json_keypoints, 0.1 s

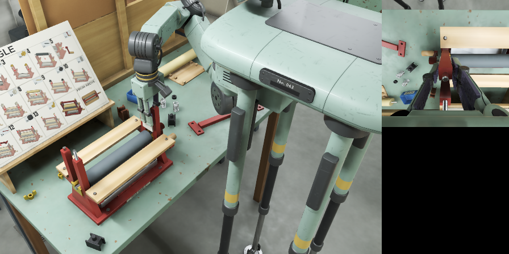R 400 181 192, 0 0 -100, 0 100 0, 26. Base. Camera -256 751 928, 48 -56 -67, -76 -65 0
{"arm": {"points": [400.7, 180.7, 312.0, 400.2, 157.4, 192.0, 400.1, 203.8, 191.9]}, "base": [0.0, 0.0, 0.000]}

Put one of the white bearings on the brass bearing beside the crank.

{"arm": {"points": [400.4, 180.4, 295.0, 400.1, 170.7, 175.0, 400.1, 190.7, 175.0]}, "base": [-0.1, 0.0, 0.000]}
